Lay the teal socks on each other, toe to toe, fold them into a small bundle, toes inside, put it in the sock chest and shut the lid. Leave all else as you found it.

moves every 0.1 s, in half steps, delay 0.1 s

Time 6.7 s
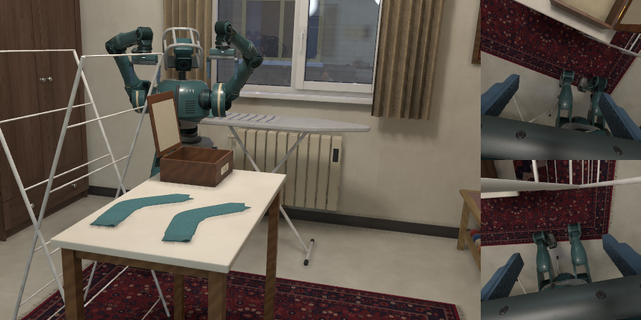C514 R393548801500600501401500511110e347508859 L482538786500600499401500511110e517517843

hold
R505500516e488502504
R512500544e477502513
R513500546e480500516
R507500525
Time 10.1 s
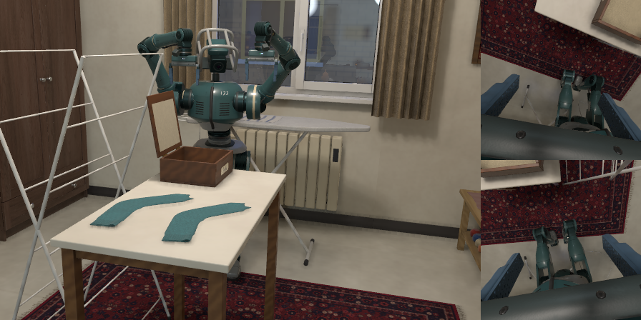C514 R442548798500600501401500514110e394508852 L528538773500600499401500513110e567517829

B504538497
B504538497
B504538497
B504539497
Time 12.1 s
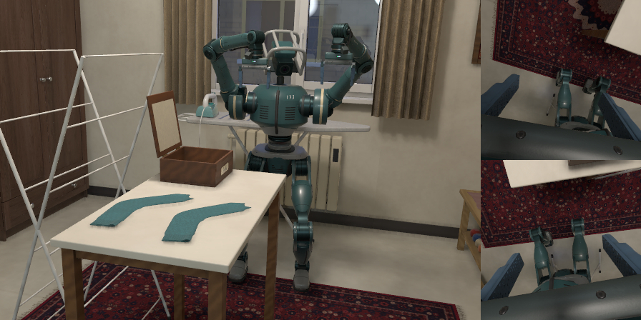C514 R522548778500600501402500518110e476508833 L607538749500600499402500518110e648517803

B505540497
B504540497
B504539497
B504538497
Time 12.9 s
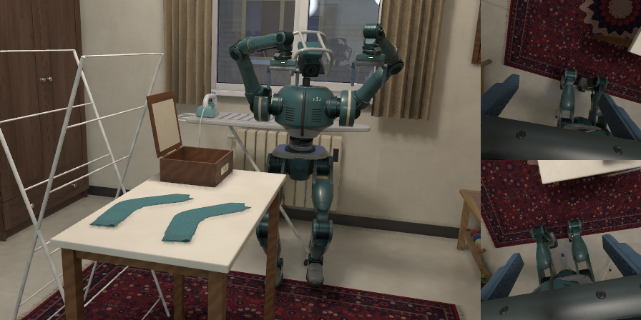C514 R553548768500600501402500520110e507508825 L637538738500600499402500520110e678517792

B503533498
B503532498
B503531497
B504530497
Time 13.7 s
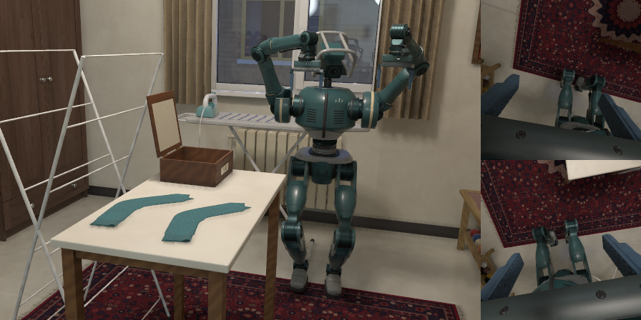C514 R575548762500600501402500521110e531508819 L659538730500600499402500521110e701517783

B502523498
B502522498
B502520499
B502518499
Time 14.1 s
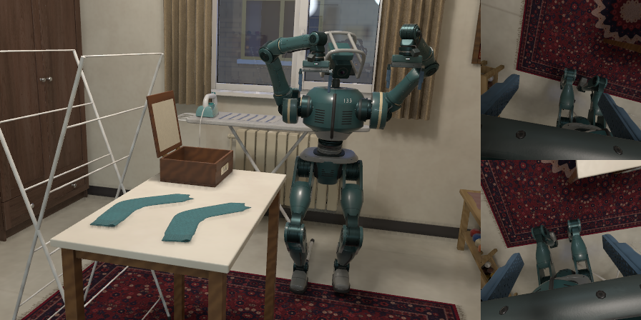C514 R583548759500600501402500522110e539508816 L667538727500600499402500522110e710517780

B502516499
B502515499
B501513499
B501511499
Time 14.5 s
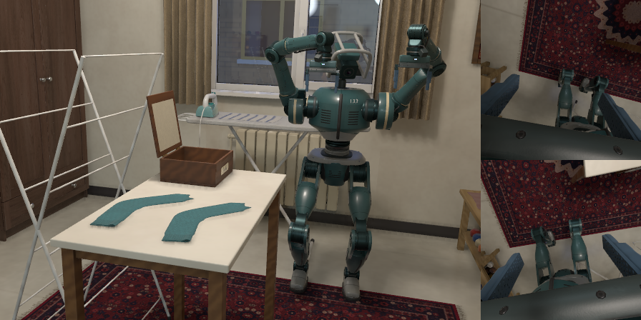C514 R590548757500600501402500522110e545508815 L673538724500600499402500522110e716517777

B501510499
B501508499
B501507499
B501505500
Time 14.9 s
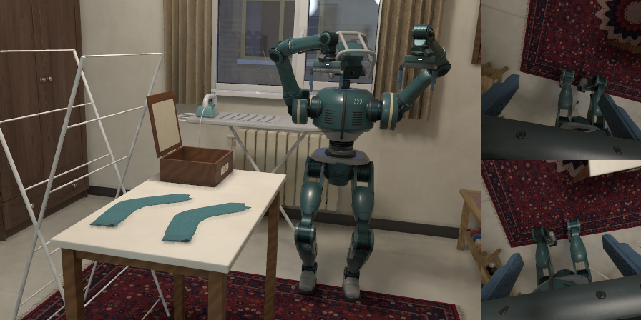C514 R593548756500600501403500523110e549508814 L677538723500600499402500522110e719517776

hold
hold
B500501499
B501503498
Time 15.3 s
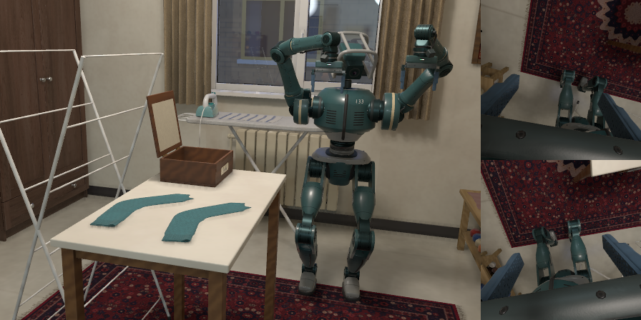C514 R594548755500600501403500523110e549508813 L678538723500600499402500522110e720517776

B503504496
B504505495
B505507493
B506509491
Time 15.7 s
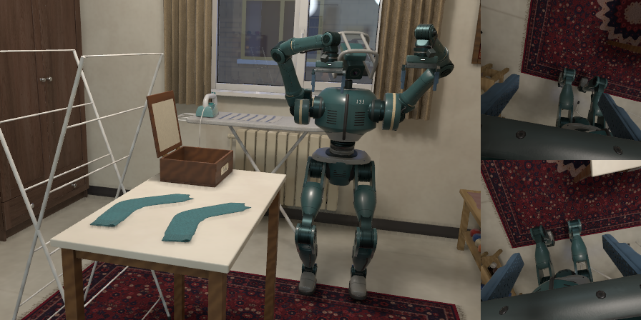C514 R594548754500600501403500524110e551508813 L678538721500600499403500523110e721517773

B507511490
B508512489
B509513487
B510514485
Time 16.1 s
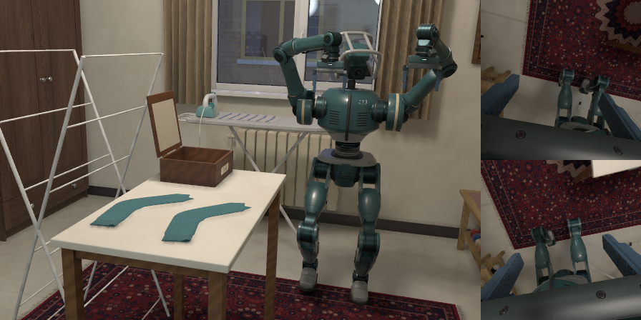C514 R595548752500600501404500527110e554508811 L678538715500600499404500526110e722517766

B512516484
B513518483
B514520481
B514521480
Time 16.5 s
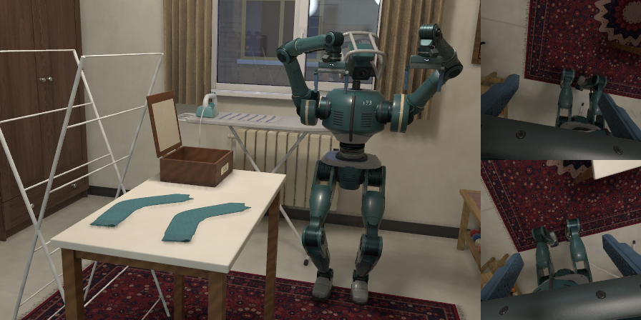C514 R597548746500600501405500532110e558508809 L677538706500600499405500532110e724517754

B515522479
B516523478
B518524476
B519525474
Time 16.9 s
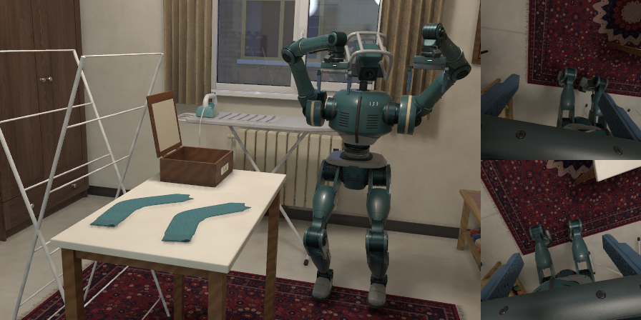C514 R599548740500600500408500538110e564508805 L676538695500600499407500538110e726517740

B520527473
B520528473
B521529472
B521530470
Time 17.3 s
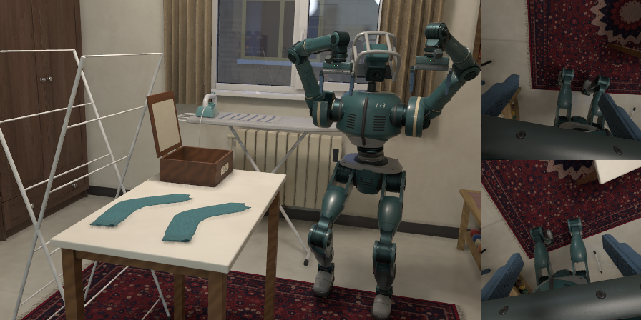C514 R600548733500600500411500546110e571508800 L673538681500600499411500545110e727517722

B523532469
B523533468
B525533467
B525534466
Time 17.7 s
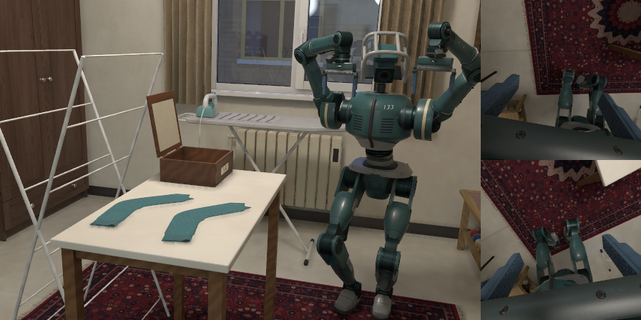C514 R601548725500600500415500553110e578508793 L670538667500600500415500552110e726517701

B526535465
B526536464
B527537464
B527537463
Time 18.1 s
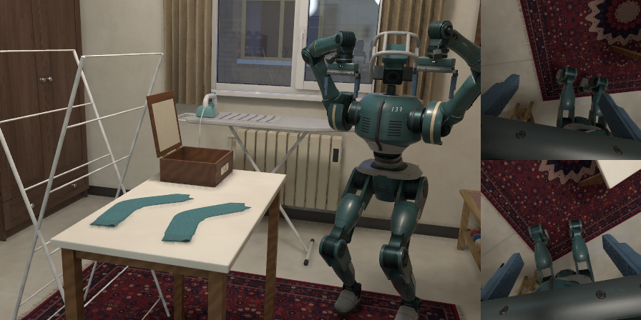C514 R601548714501600500422500562110e585508785 L662538648500600500421500562110e723517678

B528538462
B528539462
B529539462
B529540461
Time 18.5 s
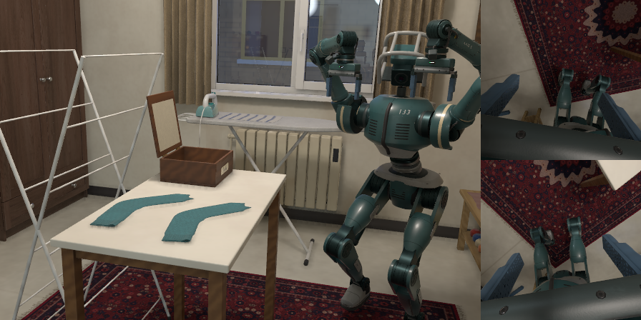C514 R599548703501600500429500571110e592508776 L653538631500600500429500570110e717517654

B530540460
B530541459
B530541460
B530541459
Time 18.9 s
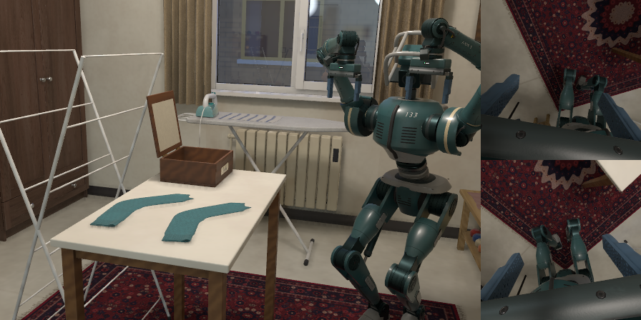C514 R597548693501600500437500578110e598508765 L643538616500600500437500577110e708517629

B531541459
B531541459
B531542459
B530542459
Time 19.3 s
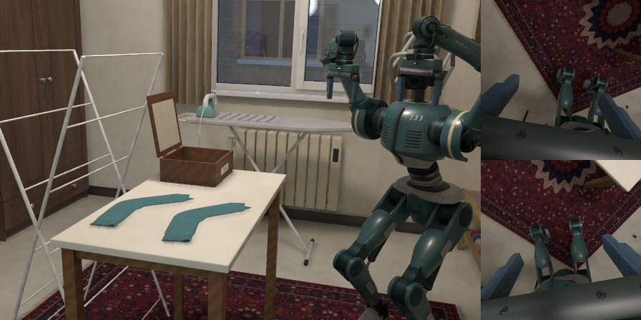C514 R592548681501600500448500585110e603508754 L628538598500600500448500585110e695517605

B530541459
B531541459
B531541459
B530541459
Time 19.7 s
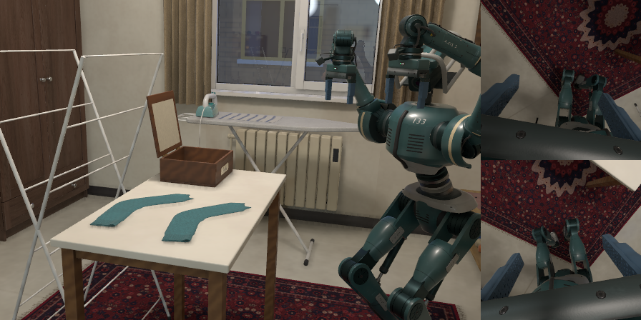C514 R587548671501600500459500591110e606508741 L612538584500600500458500591110e680517583

B530540460
B529540460
B529540461
B529540461
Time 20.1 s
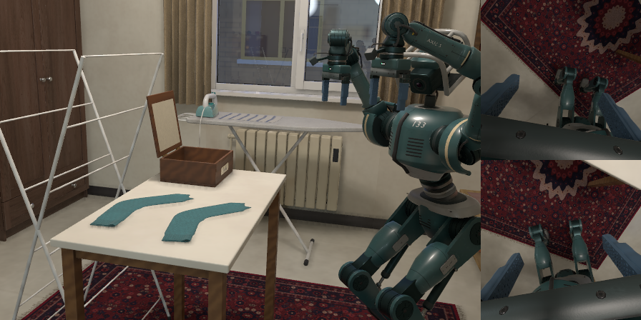C514 R581548661501600500470500595110e608508729 L595538573500600500469500595110e662517564

B529539462
B528539461
B528538462
B527537464
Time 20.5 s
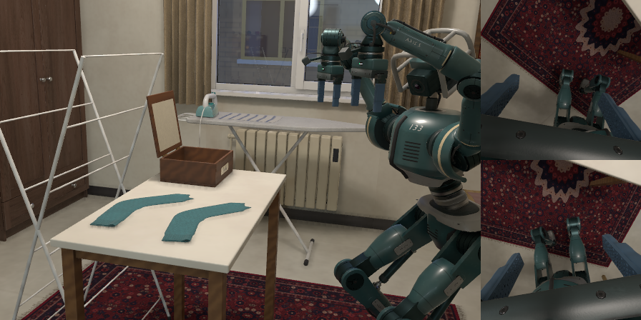C514 R574548654501600500479500598110e608508718 L580538564500600500479500598110e644517547

B527536465
B526535465
B525534465
B524534466
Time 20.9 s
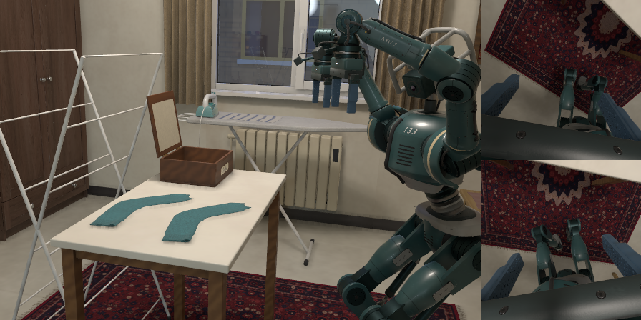C514 R567548647501600500490500599110e607508707 L563538557500600500489500599110e625517533

B524533468
B523532469
B523531469
B522530470
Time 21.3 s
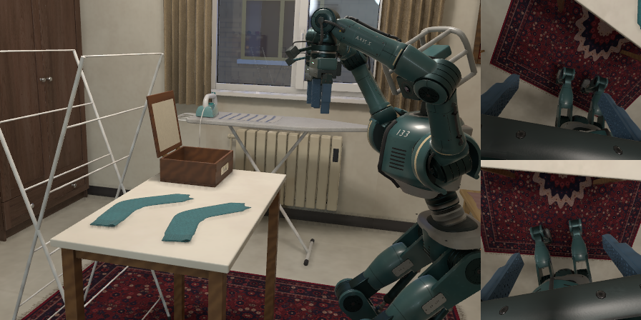C514 R560548642501600500499500600110e606508697 L548538552500600500499500600110e607517523

B521529472
B520528473
B519527474
B518525475
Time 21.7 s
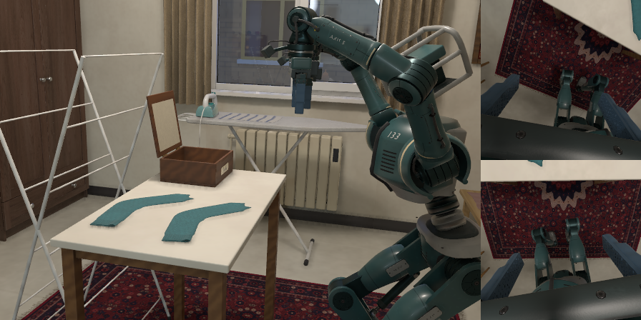C514 R553548637501600500508500600110e603508689 L534538549499600500507500600110e590517515

B517523477
B516522478
B515521479
B514520480
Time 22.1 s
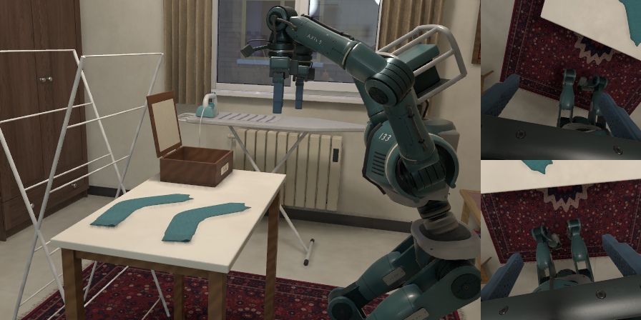C514 R547548634501600500515500599110e601508683 L521538548499600500515500599110e577517510

B513519482
B512517484
B511516485
B510514486
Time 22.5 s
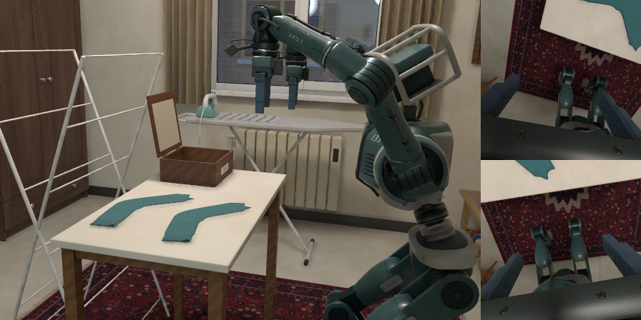C514 R542548632501600500520500598110e599508678 L512538547500600500520500598110e566517507

B509513487
B508511489
B506510491
B505508493
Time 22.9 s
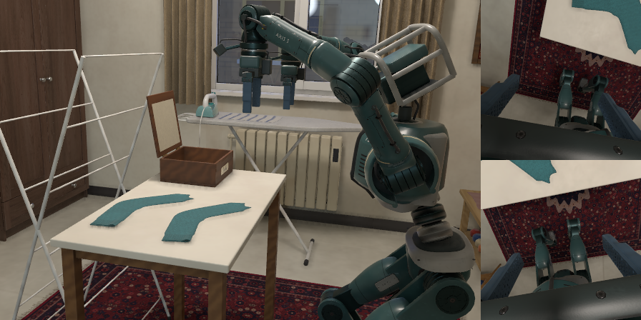C514 R539548631501600500523500597110e598508675 L506538547500600500523500597110e559517505

B504506494
B503504495
B502503497
hold
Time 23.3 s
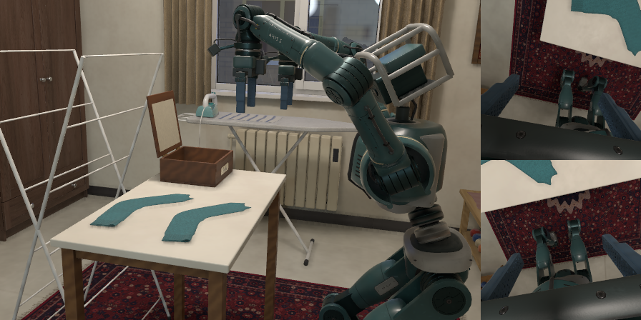C514 R538548630501600500525500597110e597508674 L504538547499600500524500597110e556517504

hold
hold
hold
B504500500
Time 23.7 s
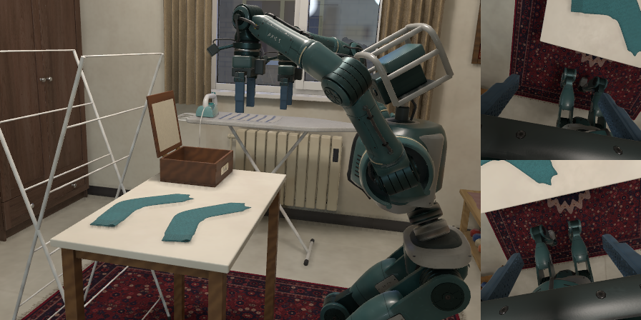C514 R538548630501600500525500597110e597508674 L504538547499600500524500597110e556517504

B514499499
B527498498
B539497498
B549497497
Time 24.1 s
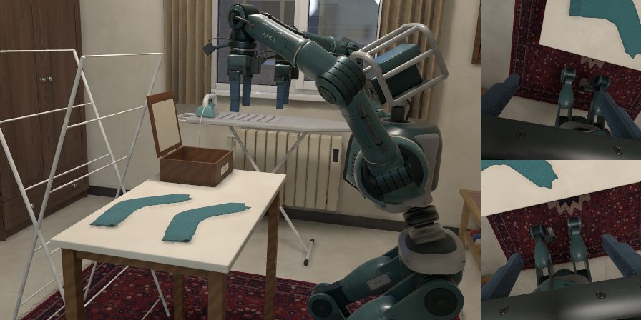C514 R532548633500600500525500597110e588508677 L497538550499600500525500597110e546517507

B557497497
B563496496
B565495496
B565495496
